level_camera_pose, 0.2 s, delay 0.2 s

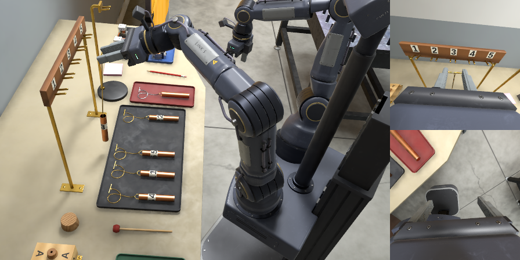R 220 812 1142, 0 100 0, 58 0 81, 110. L -201 577 823, -92 39 3, 4 0 100, 34. Camera 966, 6 72 69, 100 -8 0
R555703536500600500558500581110 L450644456408539503504500600034

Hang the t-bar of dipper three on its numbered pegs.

L441644454407536503504501600028
